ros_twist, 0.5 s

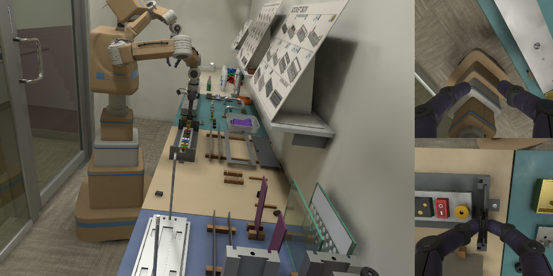R 401 -230 93, -2 -5 -100, 27 96 -5, 4, tips 0 -11 145, 0 10 146. L 350 235 281, 0 0 -100, 70 -71 0, 32, tips 0 24 146, 0 -24 147. Base. Camera 81 -1691 627, 26 88 -40, 96 -23 12

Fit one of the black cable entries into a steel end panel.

right_twist: {linear: {x: -0.001, y: -0.001, z: -0.020}, angular: {x: 0.03, y: 0.00, z: 0.00}}
right_gripper: {position: 0.000}
right_thumb: {thumb_x: 0.000, thumb_y: 0.000, thumb_z: 0.000}
right_index: {index_x: 0.000, index_y: 0.000, index_z: 0.000}
left_twist: {linear: {x: 0.000, y: 0.000, z: 0.000}, angular: {x: 0.00, y: 0.00, z: 0.00}}
left_gripper: {position: 0.032}
left_thumb: {thumb_x: 0.000, thumb_y: 0.000, thumb_z: 0.000}
left_index: {index_x: 0.000, index_y: 0.000, index_z: 0.000}
cmd_vel: {linear: {x: 0.000, y: 0.000}, angular: {z: 0.000}}
